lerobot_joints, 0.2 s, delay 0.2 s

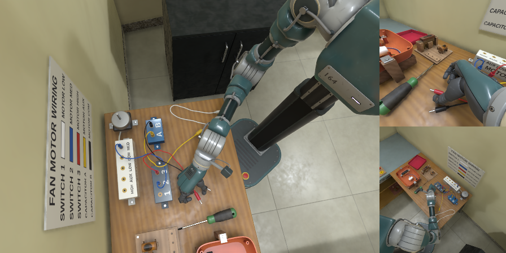R joints 0 12 -21 101 11 -45 42, 512 -13 37, 16 50 -85, 98 -16 9, 31, tips 15 8 125, 18 65 107, 6 43 73, -10 40 65, -21 39 59. Torso joints 825. Base. Camera 578 -34 865, -25 -22 -94, -77 64 6
{"j1.pos": 0.1, "j2.pos": 11.7, "j3.pos": -21.4, "j4.pos": 100.7, "j5.pos": 10.8, "j6.pos": -45.0, "j7.pos": 41.9, "grip.pos": 32, "thumb_x.pos": 14.9, "thumb_y.pos": 7.9, "thumb_z.pos": 125.4, "index_x.pos": 17.6, "index_y.pos": 64.8, "index_z.pos": 106.7, "middle_x.pos": 6.1, "middle_y.pos": 43.1, "middle_z.pos": 73.3, "ring_x.pos": -9.5, "ring_y.pos": 40.2, "ring_z.pos": 65.4, "little_x.pos": -21.1, "little_y.pos": 39.2, "little_z.pos": 58.9, "t1.pos": 824.9, "forward.pos": 0.0, "left.pos": 0.0, "turn_left.pos": 0.0}

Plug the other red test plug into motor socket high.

{"j1.pos": -1.8, "j2.pos": 11.6, "j3.pos": -23.5, "j4.pos": 102.6, "j5.pos": 2.9, "j6.pos": -48.8, "j7.pos": 54.2, "grip.pos": 21, "thumb_x.pos": 16.4, "thumb_y.pos": 19.7, "thumb_z.pos": 106.4, "index_x.pos": 17.1, "index_y.pos": 64.4, "index_z.pos": 107.8, "middle_x.pos": 6.0, "middle_y.pos": 43.3, "middle_z.pos": 74.4, "ring_x.pos": -9.5, "ring_y.pos": 40.2, "ring_z.pos": 66.4, "little_x.pos": -21.5, "little_y.pos": 39.4, "little_z.pos": 59.5, "t1.pos": 825.2, "forward.pos": -0.3, "left.pos": 0.0, "turn_left.pos": 0.0}
